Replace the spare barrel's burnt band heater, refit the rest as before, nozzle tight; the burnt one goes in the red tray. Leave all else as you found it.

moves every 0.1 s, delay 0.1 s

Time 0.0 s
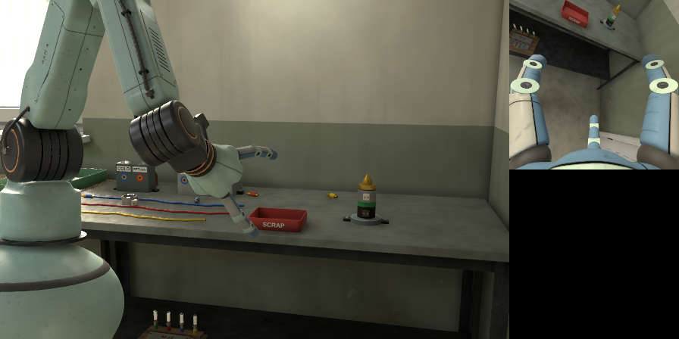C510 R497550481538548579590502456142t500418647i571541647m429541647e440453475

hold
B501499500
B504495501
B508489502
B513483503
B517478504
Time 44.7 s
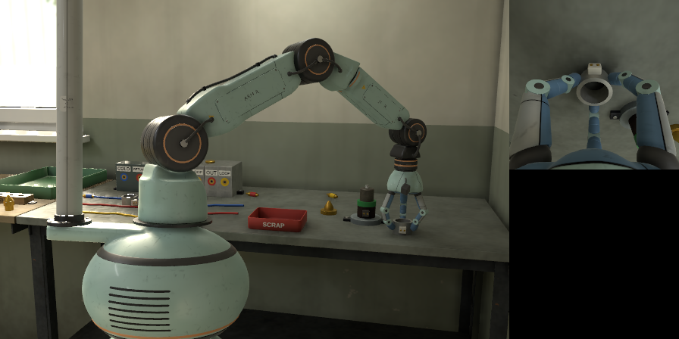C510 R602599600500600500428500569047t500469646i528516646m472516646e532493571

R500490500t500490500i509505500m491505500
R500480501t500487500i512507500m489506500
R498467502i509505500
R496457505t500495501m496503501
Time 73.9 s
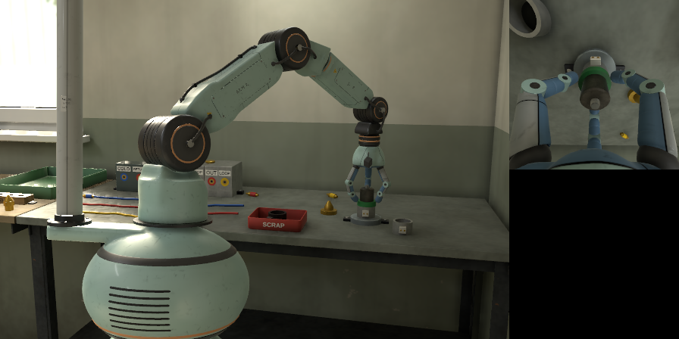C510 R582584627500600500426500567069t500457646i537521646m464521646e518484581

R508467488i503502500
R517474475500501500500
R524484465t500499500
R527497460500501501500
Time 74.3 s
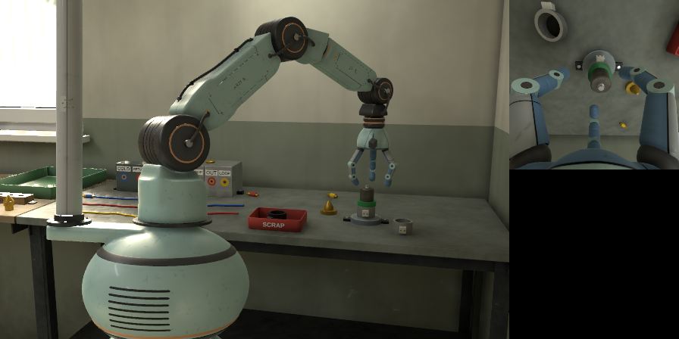C510 R586572622500600500426500568083t500451646i543524647m457525647e518480577

R528510459500501500500
R525521463500501500500
R519531472500501500500
R513539481
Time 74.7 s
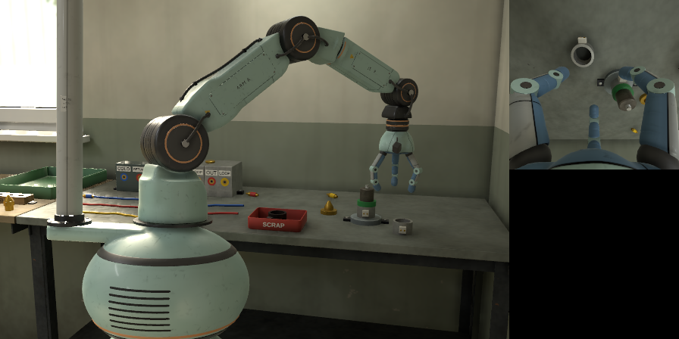C510 R598575605500600500427499569083t500451646i543524646m457525647e525482570

R506536491
R502526497499501499500
R500514499
hold
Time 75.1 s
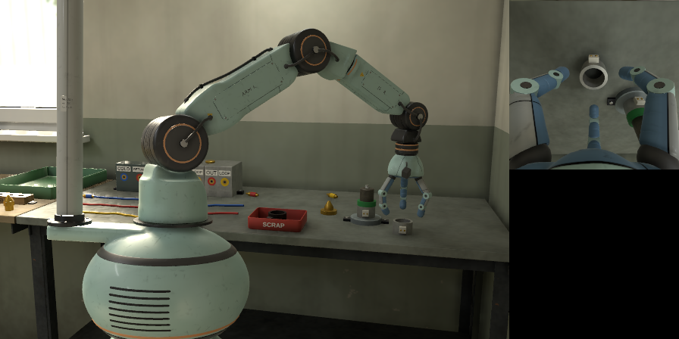C510 R601591600500600500428500570083t500451646i543524646m457525647e530489570

R500500500
hold
R500502500t500506500i495497500m505497500
R500511500t500512500i489494500m510494500
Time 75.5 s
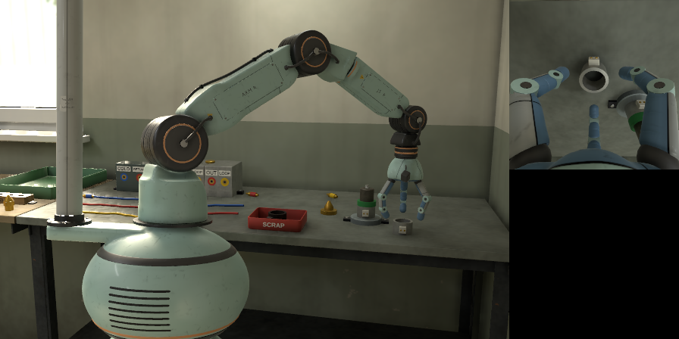C510 R601591600500600500428500570081t500452647i542524646m458524647e530489570

R500520500t500512500m510494500
R500519501t500512500i490494500m511494500
R500513501t500512500i490494500m511494500
R500505500t500511500i490494500m511494500
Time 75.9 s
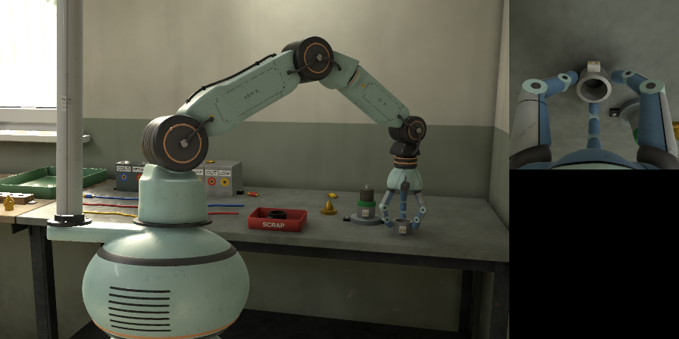C510 R601598600500600500428500570054t500466647i531518646m469518647e532492571

Rt500505498i493496498m507496497
Rt500515493i480489490m520489490
R500499500t500525487i469482481m532482480
R500487500t500526487i467481480m533481480
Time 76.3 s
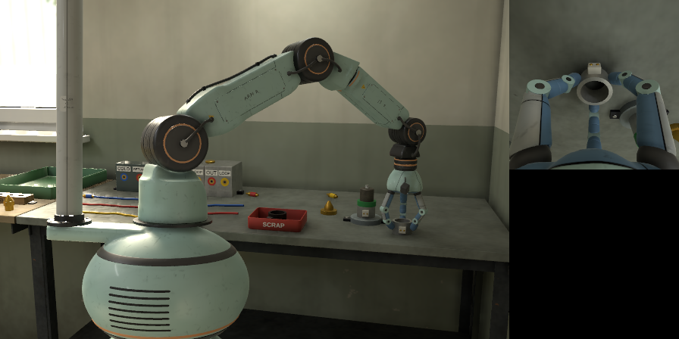C510 R601599600500600500428500570046t500470646i528516646m473515646e532493571

R500473500t500525488
R499460501
R498453503
R494453509
